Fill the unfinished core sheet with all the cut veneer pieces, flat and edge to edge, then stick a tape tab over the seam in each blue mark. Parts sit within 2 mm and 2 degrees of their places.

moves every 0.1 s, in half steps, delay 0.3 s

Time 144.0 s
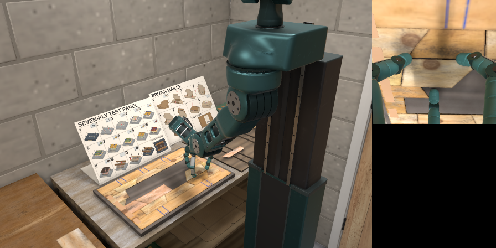C526 R504708556503600496403502475078t500453652i541524652m459524652e513641495

R504504497
R505500494
R508500493
R505500494
R505500496
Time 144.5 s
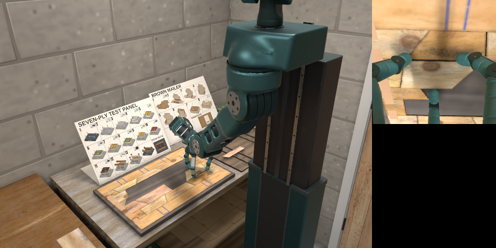C526 R505709555503600496403502475078t500453652i541524652m459524652e513642494

R501500498
R499500502
R496498503
R496492503i500500501
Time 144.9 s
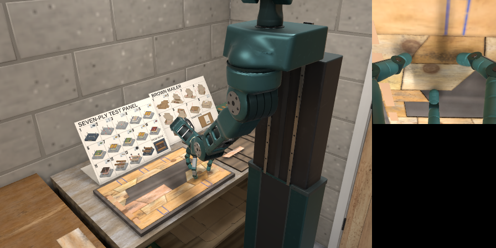C526 R505709555503600497403502475079t500453652i541524652m458524652e514643493

R496484503
R499472502
R500464500
R500466500
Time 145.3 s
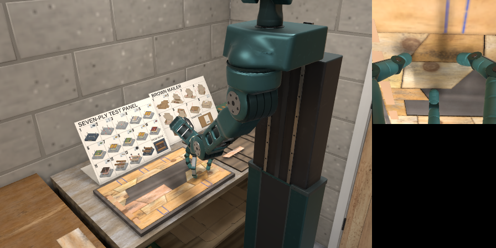C526 R505708555503600496403502475079t500453652i541524652m458524652e514642493

R500470500
R500478500
R500488500
R500494500
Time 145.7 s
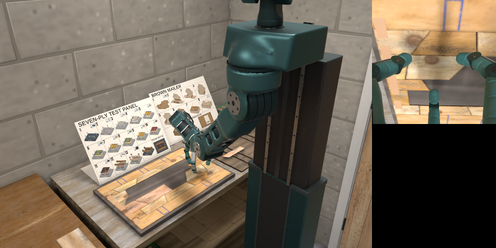C526 R505700555503600497403502475079t500453652i541524653m458524652e514642493

hold
hold
hold
R490496488500496500500t500499500i501501499
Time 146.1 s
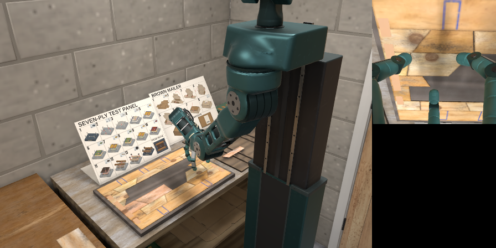C526 R505698555503600496403502475079t500453652i541524653m458524652e514642493

R480494474500490500500
R466494449500482500500i501500500
R455496430499476502500
R449496415501472503500
R448498408501468503500
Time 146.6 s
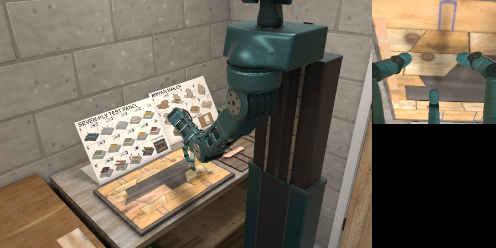C526 R502698552504600497405502470080t500452652i542524652m458524652e513646488

R451498403499466502500
R456500401499464502500
R462500399499462502500
R464502399499462502500
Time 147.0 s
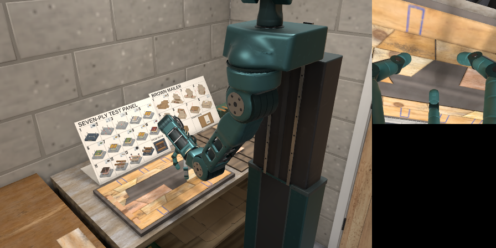C526 R491697533503600498414501449080t500452652i542524653m458524652e513655472

R470502397499462502500
R476502398498460504500
R481504405498460504500
R487506415499462502500
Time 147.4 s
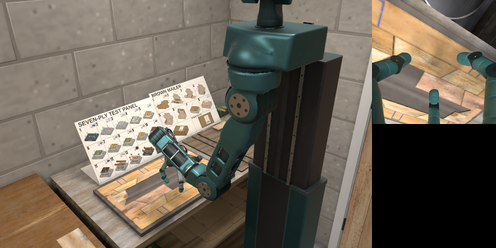C526 R484697514502600499429501430080t500452652i542524653m458524652e516660460

R493506436499472502500
R497506458499482502500
R498506481
hold
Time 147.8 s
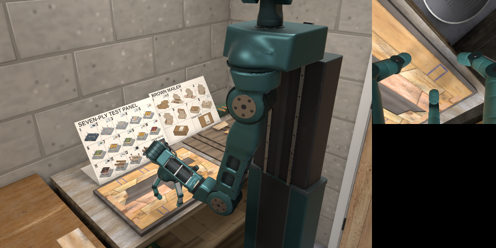C526 R479698491501600500455501411080t500452652i542524653m458524652e526664447

R500500500
R500500500500498500500
hold
R500500500500500500500
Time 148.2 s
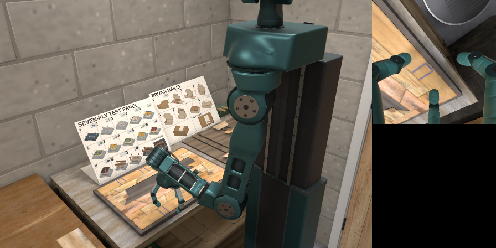C526 R479699487500600500459500409080t500452652i542524653m458524652e528664446

hold
B496500500
B490500501
B482500502
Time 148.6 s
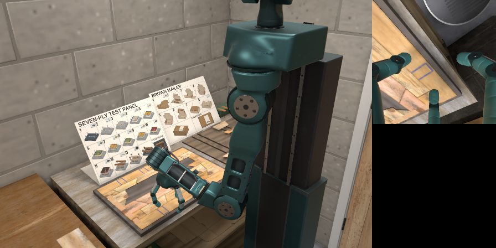C526 R479698487500600500460500408080t500452652i542524653m458524652e528664446

B474500504
B467500505
B461500506
B455500506
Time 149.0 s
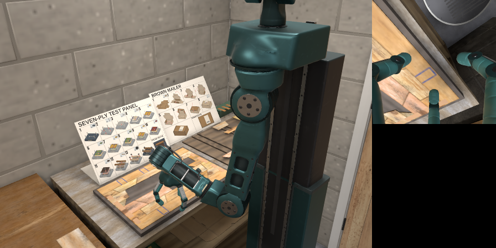C526 R482699491501600500460500408080t500452652i542524653m458524652e531664448

B448500507
B443499508
B439499508
B436499507
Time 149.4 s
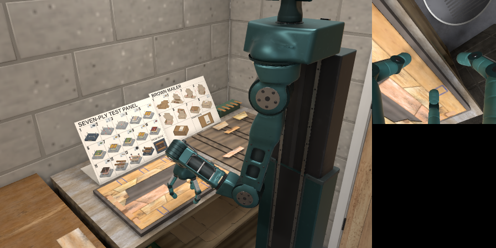C526 R498699503501600500462500408080t500452652i542524653m458524652e548664462

B433500507
R500500500 B430499508
B428499509
B427499508
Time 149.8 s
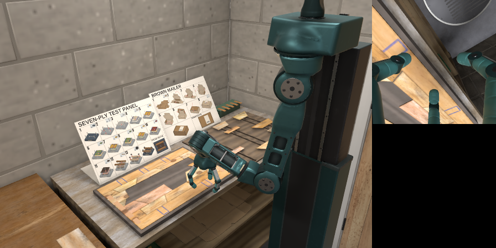C526 R518698519500600500464500407080t500452652i542524653m458524652e569664480

B428500507
B428500508
B430499509
B433499510
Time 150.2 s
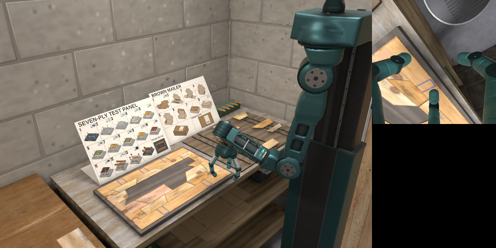C526 R540698539500600500466500406080t500452652i542524653m458524652e592664501

B437499507
B440500506
B444500506
B449500506
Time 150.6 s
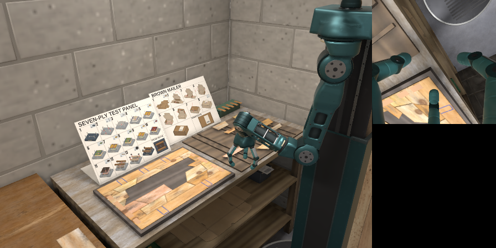C526 R558698555500600500469500405080t500452652i542524653m458524652e608664516

B456500506
B462500505
B469500505
B476500503
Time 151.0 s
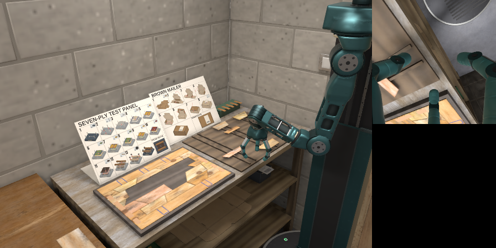C526 R574698571500600500470500404080t500452652i542524653m458524652e626664533

B483500502
B491500501
B497500499
B500500494
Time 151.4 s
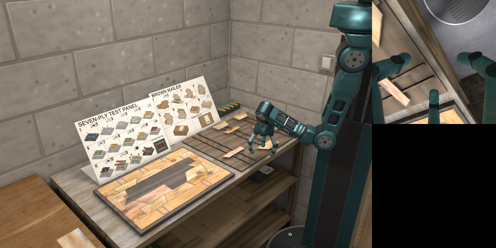C526 R583698579500600500472500404080t500452652i542524653m458524652e637664544

B501500486
B501500478
B500500471
B499500464
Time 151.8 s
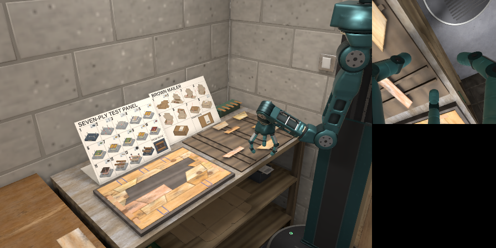C526 R584698581500600500470500405080t500452652i542524653m458524652e637664545

B500500458
B500500452
R500500500 B500500445
B500500439
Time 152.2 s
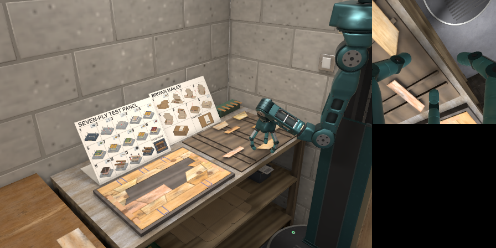C526 R587698589500600500460500408080t500452652i542524653m458524652e636664547

B500500435
B500500431
B500500427
B500500422
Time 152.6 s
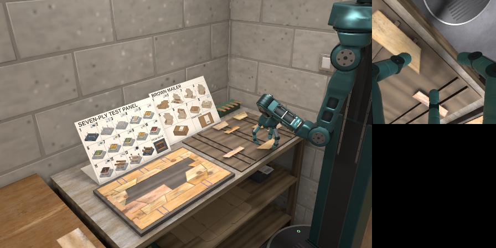C526 R594698602500600500445500417080t500452652i542524653m458524652e635664552

R500500500 B500500420
B500500418
B500500417
B500500416
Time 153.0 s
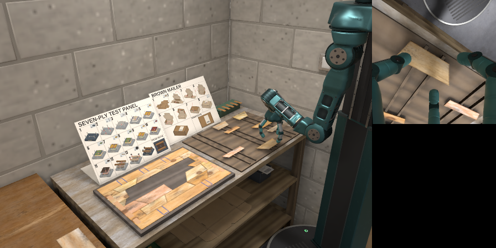C526 R606698616500600500427500432080t500452652i542524653m458524652e635664558

B500500416
B500500415
B500500416
B500500418
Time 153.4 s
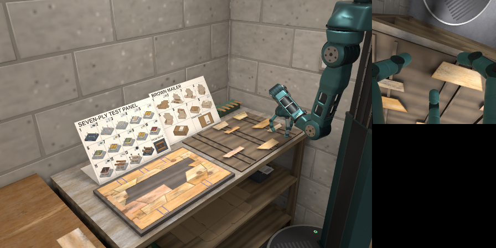C526 R621698626500600500414500449080t500452652i542524653m458524652e636664563

B500500422
B500500425
B500500429
B500500433
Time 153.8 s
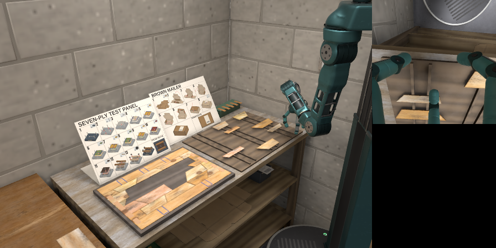C526 R640698634500600500404500472080t500452652i542524653m458524652e639664569

B500500438
B500500443
B500500449
B500500456
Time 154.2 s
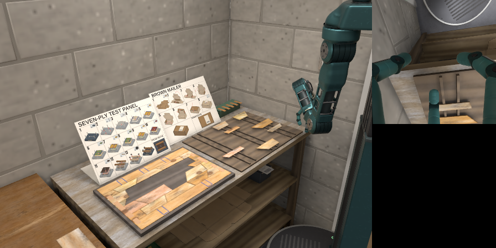C526 R657698637500600500400500493080t500452652i542524653m458524652e642664574

B500500463
B500500469
B500500476
B500500483
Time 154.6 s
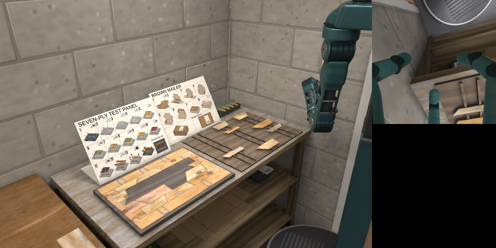C526 R670698637500600500400500509080t500452652i542524653m458524652e646664577

R498500499 B500500491
hold
hold
R489494508500494500500 B500500500
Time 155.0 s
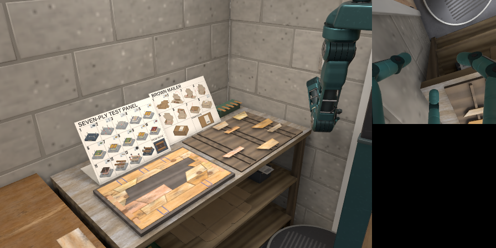C526 R674698636500600500401500514080t500452652i542524653m458524652e647664578

R478488520500484500500
R461482536500474500500
R443476550500466500500
R431472557500462500500
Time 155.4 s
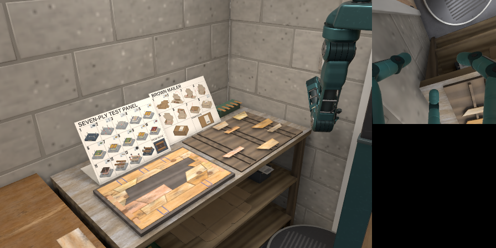C526 R672697638500600500400500509080t500452652i542524653m458524652e647664579

R426468561500460500500
R423466562499460502500
R422466561501460503500
R420468560501462503500
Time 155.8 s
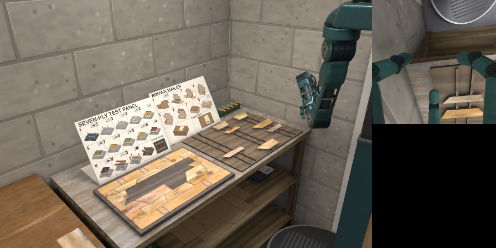C526 R660692648501600499401501485080t500452652i542524653m458524652e645663585

R420466560502462501500
R418464559502464501500
R417464556501466503500
R419464557499468502500
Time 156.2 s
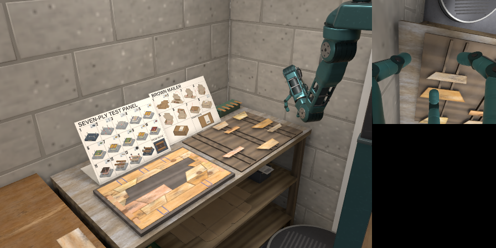C526 R641684663501600499411500454080t500452652i542524653m458524652e638658599

R418464559500468500500
R416464558502468501500
R417462556502470501500
R419462557501472503500
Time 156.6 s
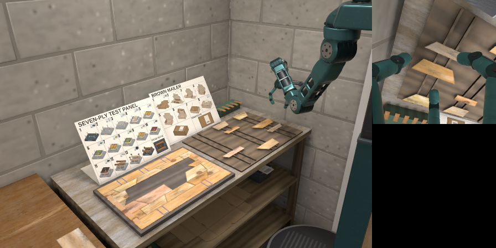C526 R623676675501600499426500433080t500452652i542524653m458524652e629651610

R419462557501472503500
R418462559502472501500
R418462559502472501500
R418462559502474501500
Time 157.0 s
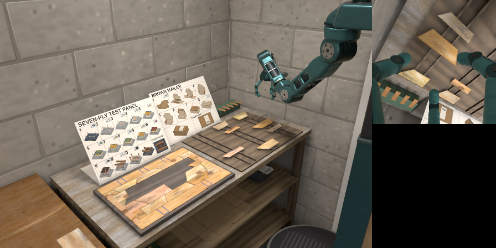C526 R605668688500600499442499418080t500452652i542524653m458524652e620640621

R420460560502476501500
R423462557502476501500
R432466553501478503500
R450476540503484504500
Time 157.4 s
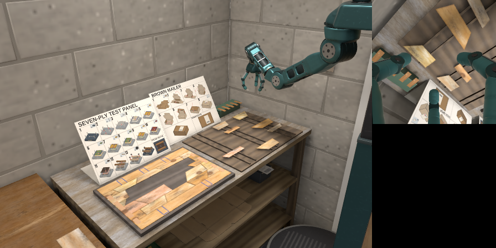C526 R589661699501600499457499410080t500452652i542524653m458524652e612629628

R468484527504492502500
R485492512502496501500
hold
hold
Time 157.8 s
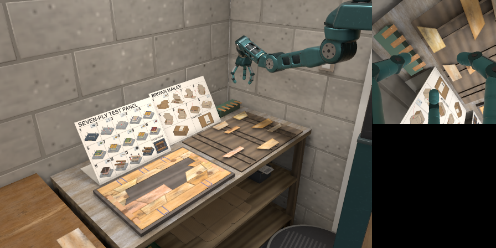C526 R576655709500600499471499404080t500452652i542524653m458524652e604607636

hold
hold
hold
R500502500
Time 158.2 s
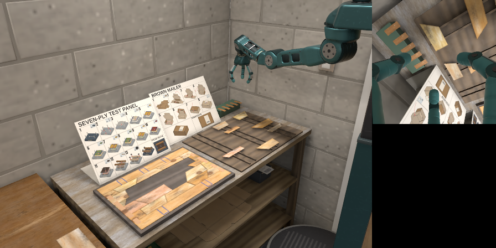C526 R575654709500600500472500404080t500452652i542524653m458524652e603606637

R500510500e500510500
R500522500e500522500
R500532500e500534500
R500540500e500540500
R500550500e501544498
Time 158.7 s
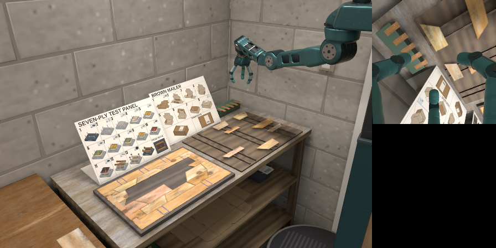C526 R575657710500600500472500404080t500452652i542524653m458524652e604608637

R500548500e500542500
R500546500e500542500
R500542500e500542500
R500542500e500542500
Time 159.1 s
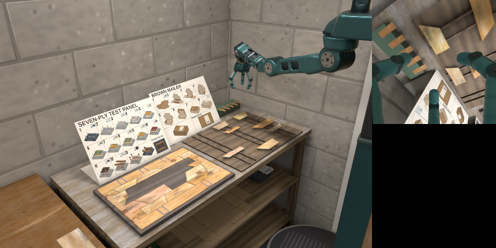C526 R575667710500600500472500404080t500452652i542524653m458524652e604617637

R500542500e500542500
R500540500e500542500
R500540500e500542500
R500540500e500542500
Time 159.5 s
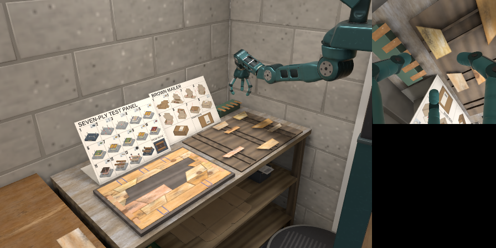C526 R575675710500600500472500404080t500452652i542524653m458524652e604624637

R500542500e500544500
R500544500e500546500
R500546500e500546500
R500546500e500546500
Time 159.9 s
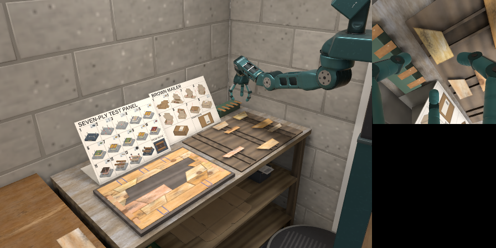C526 R575685710500600500472500404080t500452652i542524653m458524652e604636637

R500546500e500546500
R500544500e500546500
R500544500e500546500
R500538500e500544500
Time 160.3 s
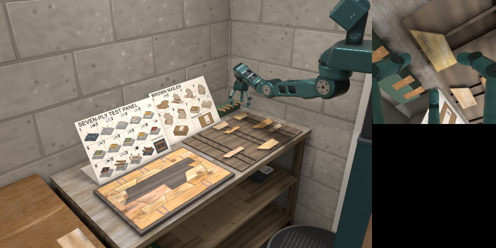C526 R575695710500600500472500404080t500452652i542524653m458524652e604646637

R500528500e500538500
R500516500e500524500
hold
hold
